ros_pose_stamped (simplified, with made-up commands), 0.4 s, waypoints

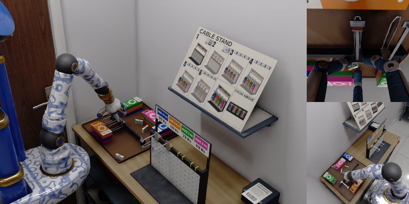R 502 129 85, 41 -1 -91, 46 87 20, 26, tips 0 -21 146, 18 10 146, -18 11 147. Base. Camera -404 -1342 1290, 51 67 -54, 79 -61 0
pose: {position: {x: 0.5015, y: 0.1289, z: 0.0852}, orientation: {x: 0.253, y: 0.945, z: 0.051, w: 0.202}}
gripper: {position: 0.0258}
thumb: {thumb_x: 0.0000, thumb_y: -0.0209, thumb_z: 0.1464}
index: {index_x: 0.0180, index_y: 0.0102, index_z: 0.1464}
middle: {middle_x: -0.0181, middle_y: 0.0108, middle_z: 0.1467}
base: {forward: 0.0000, left: 0.0000, turn_left: 0.000}

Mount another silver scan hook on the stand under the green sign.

pose: {position: {x: 0.5024, y: 0.1287, z: 0.0620}, orientation: {x: 0.253, y: 0.944, z: 0.051, w: 0.203}}
index: {index_x: 0.0181, index_y: 0.0102, index_z: 0.1463}
middle: {middle_x: -0.0182, middle_y: 0.0108, middle_z: 0.1466}
